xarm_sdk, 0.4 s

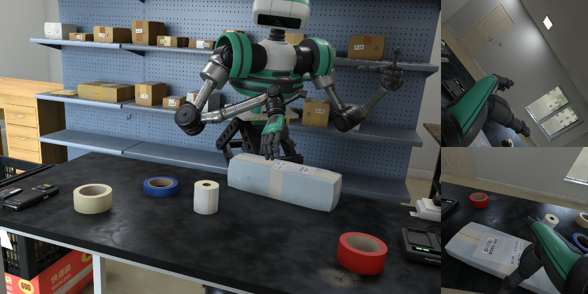R 435 -184 890, 36 24 -90, 56 -83 -1, 96, tips 15 -37 106, 21 130 107, 4 130 108, -13 131 104, -30 123 86. L 505 70 1174, -9 -99 13, -99 8 -8, 96, tips 15 12 123, 21 -106 124, 4 -106 125, -13 -107 122, -28 -104 102. Camera 1390 -910 1244, -86 43 -28, 44 90 5
right.set_servo_cartesian([434.8, -184.4, 889.5, -179.6, -25.5, 33.6])
right.set_gripper_position(850)
right.move_thumb(15.0, -36.5, 106.2)
right.move_index(21.3, 129.7, 107.1)
right.move_middle(3.7, 130.2, 108.1)
right.move_ring(-12.6, 131.0, 104.4)
right.move_little(-30.0, 123.2, 85.7)
left.set_servo_cartesian([505.1, 70.4, 1173.7, -32.6, -81.3, 117.8])
left.set_gripper_position(850)
left.move_thumb(15.1, 12.0, 123.1)
left.move_index(21.1, -105.6, 124.2)
left.move_middle(4.0, -106.2, 125.3)
left.move_ring(-12.6, -106.9, 121.5)
left.move_little(-28.1, -104.4, 102.2)

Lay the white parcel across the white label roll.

right.set_servo_cartesian([433.9, -183.3, 844.9, -180.1, -25.4, 34.3])
right.move_thumb(15.1, -36.1, 106.5)
right.move_index(21.2, 130.0, 106.6)
right.move_middle(3.7, 130.2, 108.0)
right.move_ring(-12.6, 131.2, 104.4)
right.move_little(-30.4, 124.4, 84.0)
left.set_servo_cartesian([504.8, 70.3, 1173.8, -32.6, -81.3, 117.9])
